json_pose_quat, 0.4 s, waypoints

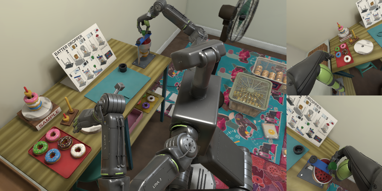R 448 -573 1038, 2 2 -100, 97 -22 2, 20, tips 13 23 124, 24 57 125, 5 60 125, -10 43 56, -22 42 51. L 373 257 1115, 0 0 -100, -100 0 0, 96, tips 15 12 123, 21 -106 124, 4 -106 125, -13 -107 122, -28 -104 102. Base. Camera 51 626 1791, 22 -64 -74, -95 -30 -1
{"right": {"position": [0.448, -0.573, 1.038], "rotation": [0.002, -0.782, -0.623, -0.016], "gripper": 0.020, "thumb": [0.013, 0.023, 0.124], "index": [0.024, 0.057, 0.125], "middle": [0.005, 0.060, 0.125], "ring": [-0.010, 0.043, 0.056], "little": [-0.022, 0.042, 0.051]}, "left": {"position": [0.373, 0.257, 1.115], "rotation": [0.001, 0.708, -0.706, 0.000], "gripper": 0.096, "thumb": [0.015, 0.012, 0.123], "index": [0.021, -0.106, 0.124], "middle": [0.004, -0.106, 0.125], "ring": [-0.013, -0.107, 0.122], "little": [-0.028, -0.104, 0.102]}, "base": [0.000, 0.000, 0.000]}

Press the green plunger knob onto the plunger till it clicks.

{"right": {"position": [0.448, -0.574, 1.018], "rotation": [0.010, -0.782, -0.623, -0.010], "gripper": 0.005, "thumb": [0.019, 0.065, 0.106], "index": [0.020, 0.037, 0.115], "middle": [0.005, 0.040, 0.115], "little": [-0.021, 0.041, 0.051]}, "left": {"position": [0.373, 0.256, 1.115], "rotation": [0.001, 0.708, -0.706, -0.001]}}
